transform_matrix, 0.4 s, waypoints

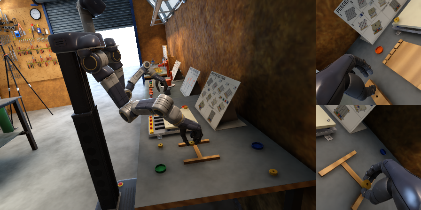R 472 -406 82, 0 -1 -100, 96 27 0, 18, tips 15 31 124, 24 64 125, 6 65 125, -10 43 56, -22 42 51. L 404 348 143, 0 0 -100, -94 34 1, 27, tips 15 -26 124, 24 -68 126, 6 -68 125, -10 -41 66, -21 -39 59. Base. Camera 344 -1095 519, 1 94 -33, 99 -5 -14
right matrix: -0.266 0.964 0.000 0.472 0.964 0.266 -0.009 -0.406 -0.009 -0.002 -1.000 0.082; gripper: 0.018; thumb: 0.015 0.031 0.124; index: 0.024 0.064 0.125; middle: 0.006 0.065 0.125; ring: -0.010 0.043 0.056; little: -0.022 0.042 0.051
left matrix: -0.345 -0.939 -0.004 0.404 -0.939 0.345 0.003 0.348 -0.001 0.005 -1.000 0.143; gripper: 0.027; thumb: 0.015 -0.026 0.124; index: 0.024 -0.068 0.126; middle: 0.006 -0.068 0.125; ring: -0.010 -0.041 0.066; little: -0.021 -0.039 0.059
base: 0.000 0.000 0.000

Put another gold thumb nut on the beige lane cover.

right matrix: -0.691 0.723 -0.005 0.420 0.723 0.691 -0.004 -0.248 0.001 -0.006 -1.000 0.101; gripper: 0.003; thumb: 0.016 0.039 0.122; index: 0.024 0.060 0.124; middle: 0.006 0.060 0.123; ring: -0.010 0.044 0.056; little: -0.021 0.041 0.052
left matrix: -0.345 -0.939 -0.005 0.404 -0.939 0.345 0.001 0.348 0.001 0.005 -1.000 0.143; ring: -0.010 -0.040 0.066
